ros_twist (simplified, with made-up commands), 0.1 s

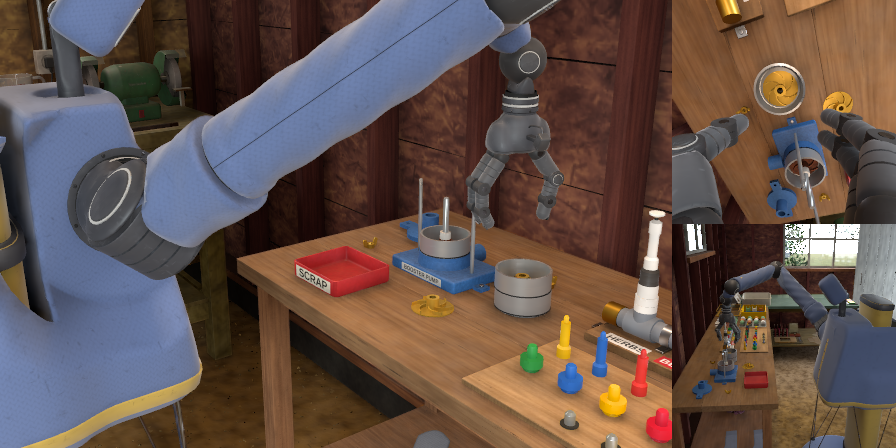R 710 -303 175, 1 0 -100, -94 34 -1, 90, tips 0 -57 177, 15 55 178, -15 56 178. Base. Camera -263 -1197 594, 53 79 -32, 83 -56 -2

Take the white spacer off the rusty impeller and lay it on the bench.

twist: {linear: {x: 0.005, y: 0.189, z: 0.125}, angular: {x: 0.00, y: 0.00, z: 0.00}}
gripper: {position: 0.077}
thumb: {thumb_x: 0.000, thumb_y: 0.013, thumb_z: 0.000}
index: {index_x: 0.000, index_y: -0.032, index_z: 0.000}
middle: {middle_x: 0.000, middle_y: -0.032, middle_z: 0.000}
cmd_vel: {linear: {x: 0.000, y: 0.000}, angular: {z: 0.00}}
